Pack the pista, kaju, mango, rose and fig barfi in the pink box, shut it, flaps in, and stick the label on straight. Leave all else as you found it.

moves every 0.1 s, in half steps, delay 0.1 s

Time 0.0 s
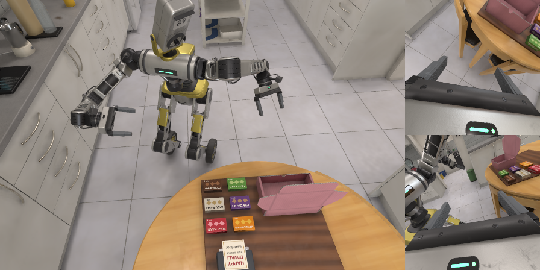C552 R418690415598521506503513401110e347712474 L576711447527573437410496457110e519638433

hold
R500496500 L500496500
R500486500e500486500 L500486500e500486500
R500472500e500472500 L500472500e502472499
R500460500e500460500 L500460500e500460500
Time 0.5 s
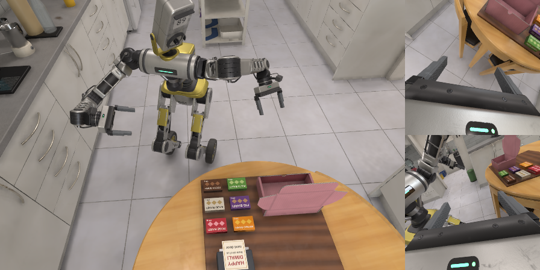C552 R418688415598521506503513401110e347710474 L576708447527573437410496457110e519637433

R500452500e499456498 L500452500e496456501
R500448500e501454497 L500448500e494454502
R500454500e499456498 L500454500e497456499
R500458500e500458500 L500458500e500458500
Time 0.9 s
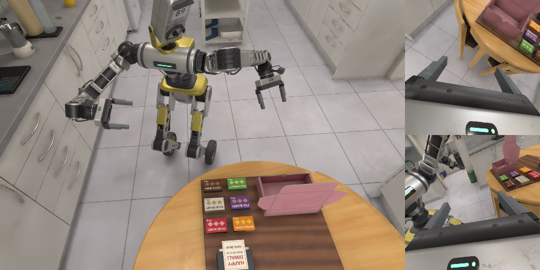C552 R418677415598521506503513401110e347699473 L576697447527573437410496457110e518625433

R500460500e500458500 L500460500e500460500
R500462500e500460500 L500462500e502460499
R500458500e500460500 L500458500e500458500
R500458500e500458500 L500458500e500458500
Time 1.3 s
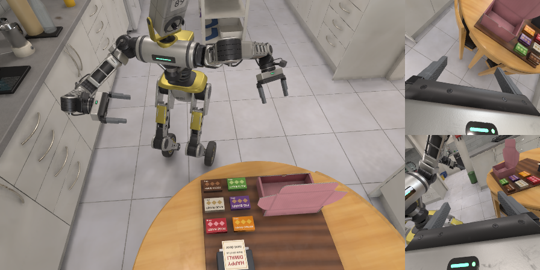C552 R418669415598521506503513401110e346692473 L576690447527573437410496457110e518619433

R500460500e500460500 L500460500e500458500
R500460500e500460500 L500462500e500460500
R500462500e500462500 L500462500e500460500
R500462500e500462500 L500462500e502462499
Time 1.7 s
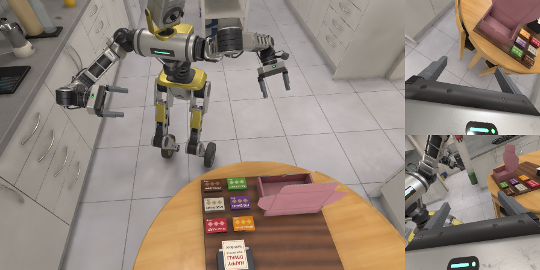C552 R418659415598521506503513401110e347681473 L576680447527573437410496457110e518608433

R500466500e499462503 L500464500e502462499
R500472500e501466504 L500472500e506464498
R500484500e501478504 L500484500e507474500
R500494500
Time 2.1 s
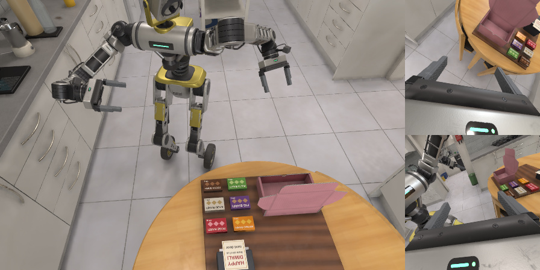C552 R418654415598521506503513401110e346676474 L576674447527573437410496457110e519602433

hold
hold
hold
L500498500
hold
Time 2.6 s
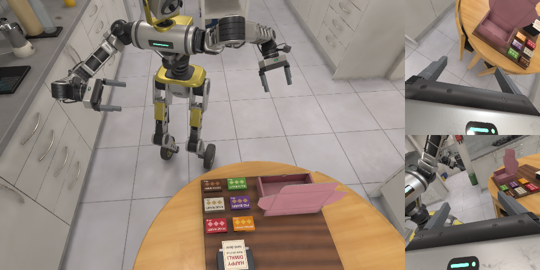C552 R418654415598521506503513401110e347675474 L576674447527573437410496457110e519601433

R500502500498500501500
R500506500494500502500
R500512500488500503500
R499518498483500507500
R497522499478498507500
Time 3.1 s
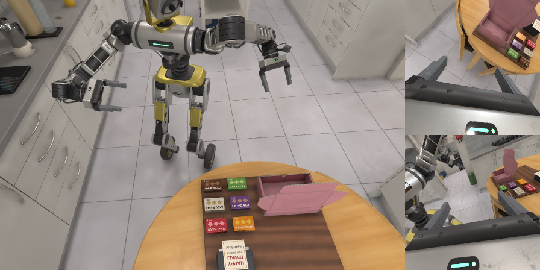C552 R418655415597523505503509400110e346675474 L576674447527573437410496457110e519601433

R497528499474498508500
R496532498469496511500
R494536499464496515500
R493540500460494515500
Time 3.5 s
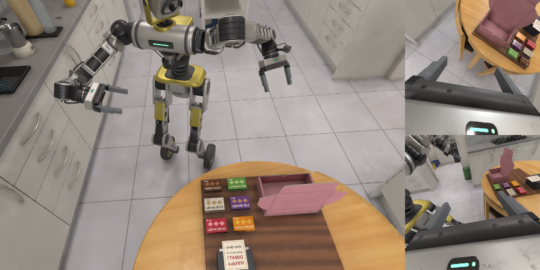C552 R417661415595530502505490401110e346676476 L576674447527573437410496457110e519601433

R492546498456492518500
R489548498453490520500
R487550499450488522500
R484552498446484524500
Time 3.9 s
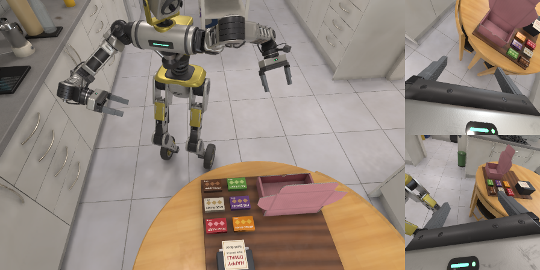C552 R416670415591542495514461409110e345679479 L576674447527573437410496457110e519600433

R483554500446480527500
R480556499444478531500
R478556500440474533500e495512521
R476556500440470536500e496514522
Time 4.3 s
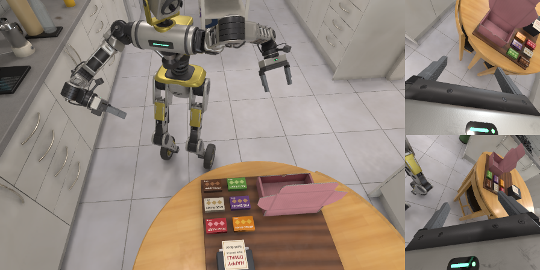C552 R412682415582556488535433434110e343681483 L576674447527573437410496457110e519601433

R473554499439468539500e496514522
R470552501439464541500e492512524
R468550502441460545500e492510524
R465546502442456546500e494510526
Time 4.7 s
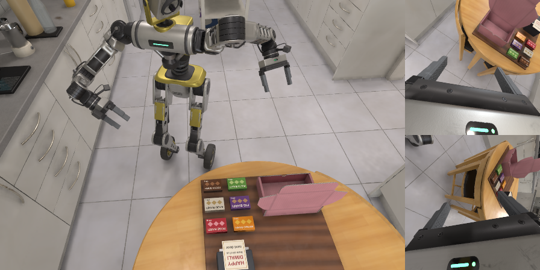C552 R406693415568569477566428479110e342684488 L576674447527573437410496457110e519601433

R465542502444452550500e494510526
R462540501445450551500e494510526
R462536501448448555500e494508526
R461530502452446557500e495508528
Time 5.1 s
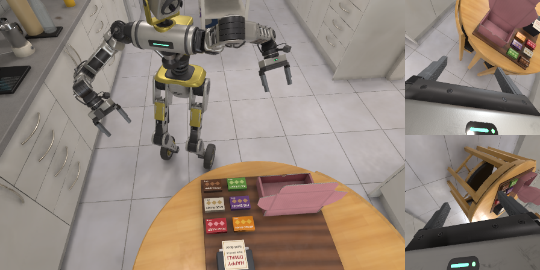C552 R399703415551579466586458531110e341686494 L576674447527573437410496457110e519601433

R462524504453446559500e495506528
R463520506457444561500e493506529
R463516506462444562500e494506526
R463512506465444562500e495504525
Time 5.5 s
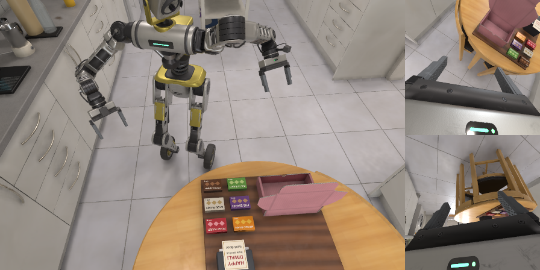C552 R391708416531583454571512569110e339687500 L576674447527573437410496457110e519600433

R465506505468444563500e495504525
R467500505472446565500e495502525
R470496506476448565500e497502524
R471494507478450563500e495502525
